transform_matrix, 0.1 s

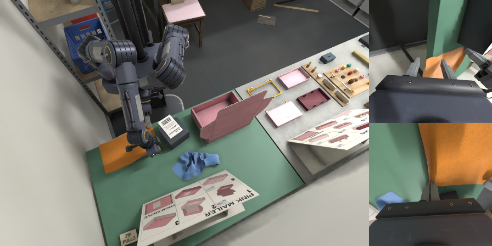R 516 13 839, -5 21 -98, -97 -23 0, 2. L 353 -24 825, 64 -8 -77, 77 20 61, 54. Base. Camera 857 116 1754, -45 6 -89, 19 98 -3
right matrix: 0.228 -0.972 -0.047 0.516 -0.949 -0.233 0.214 0.013 -0.219 -0.004 -0.976 0.839; gripper: 0.002
left matrix: -0.102 0.765 0.636 0.353 0.976 0.200 -0.084 -0.024 -0.191 0.612 -0.767 0.825; gripper: 0.054
base: 0.000 0.000 0.000

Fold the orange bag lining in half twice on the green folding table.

right matrix: 0.229 -0.972 -0.047 0.516 -0.949 -0.234 0.212 0.013 -0.217 -0.004 -0.976 0.839; gripper: 0.000
left matrix: -0.102 0.766 0.635 0.365 0.976 0.200 -0.084 -0.021 -0.191 0.612 -0.768 0.827
